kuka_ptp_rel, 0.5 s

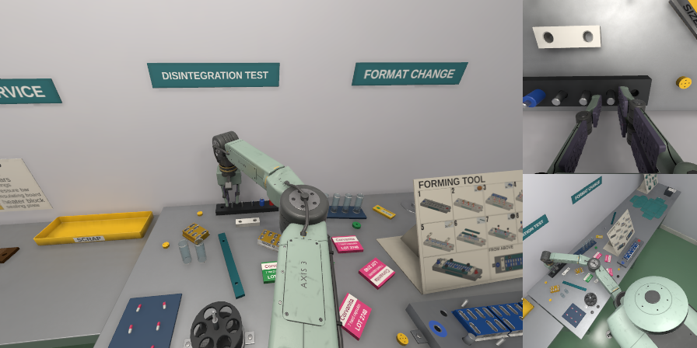R joints 8 99 -90 56 -86 90 -146, 875 236 58, 12 3 -99, -25 97 0, 24. Torso joints 605. Base. Camera 245 15 541, 86 14 -49, 16 -99 0

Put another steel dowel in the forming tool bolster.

PTP_REL {A1 0.33, A2 -1.02, A3 -0.56, A4 0.69, A5 -0.51, A6 -1.10, A7 0.31}
